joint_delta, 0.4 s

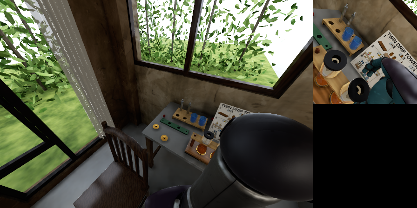R joints 34 3 -31 120 45 38 -74, 306 -308 999, 0 1 -100, 93 -38 0, 69, tips 14 4 124, 24 89 125, 6 88 125, -10 41 59, -22 40 54. Torso joints 630. Base. Camera 26 141 1528, 78 -11 -62, -14 -99 0

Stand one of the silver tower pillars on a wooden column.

R428543547405425481686499t501500500i500500500m500501500r500500504l501499505 B500500500
